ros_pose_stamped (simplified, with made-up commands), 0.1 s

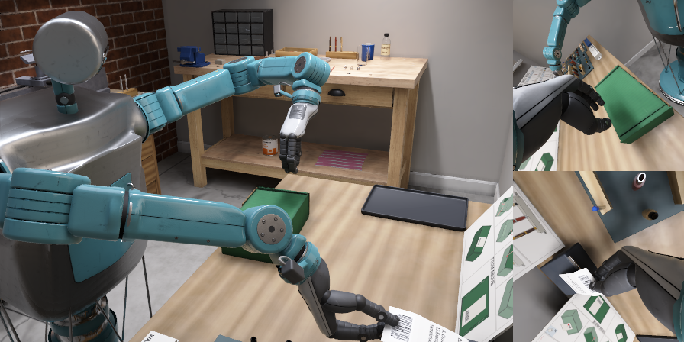R 789 -105 103, 95 28 -14, -14 -4 -99, 0, tips 16 42 124, 21 53 125, 5 53 125. L 493 270 153, 2 0 -100, -8 100 -1, 29, tips 15 -25 124, 21 -69 125, 4 -69 125. Base. Camera 860 -633 563, -42 82 -40, 90 44 -4
right_pose: {position: {x: 0.7889, y: -0.1054, z: 0.1027}, orientation: {x: -0.604, y: 0.453, z: -0.394, w: 0.523}}
right_gripper: {position: 0.0000}
right_thumb: {thumb_x: 0.0156, thumb_y: 0.0420, thumb_z: 0.1241}
right_index: {index_x: 0.0207, index_y: 0.0528, index_z: 0.1254}
right_middle: {middle_x: 0.0046, middle_y: 0.0534, middle_z: 0.1247}
left_pose: {position: {x: 0.4934, y: 0.2702, z: 0.1532}, orientation: {x: -0.042, y: 0.999, z: -0.002, w: 0.009}}
left_gripper: {position: 0.0288}
left_thumb: {thumb_x: 0.0150, thumb_y: -0.0251, thumb_z: 0.1241}
left_index: {index_x: 0.0215, index_y: -0.0688, index_z: 0.1253}
left_middle: {middle_x: 0.0042, middle_y: -0.0691, middle_z: 0.1250}
base: {forward: 0.0000, left: 0.0000, turn_left: 0.000}

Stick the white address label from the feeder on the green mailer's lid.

right_pose: {position: {x: 0.7549, y: -0.0830, z: 0.1215}, orientation: {x: -0.609, y: 0.454, z: -0.388, w: 0.522}}
right_gripper: {position: 0.0004}
right_thumb: {thumb_x: 0.0165, thumb_y: 0.0532, thumb_z: 0.1199}
right_index: {index_x: 0.0203, index_y: 0.0433, index_z: 0.1223}
right_middle: {middle_x: 0.0045, middle_y: 0.0486, middle_z: 0.1231}
left_pose: {position: {x: 0.4941, y: 0.2701, z: 0.1528}, orientation: {x: -0.042, y: 0.999, z: -0.002, w: 0.009}}
left_gripper: {position: 0.0296}
left_thumb: {thumb_x: 0.0152, thumb_y: -0.0246, thumb_z: 0.1242}
left_index: {index_x: 0.0216, index_y: -0.0692, index_z: 0.1254}
left_middle: {middle_x: 0.0042, middle_y: -0.0693, middle_z: 0.1244}
base: {forward: 0.0002, left: 0.0000, turn_left: 0.000}
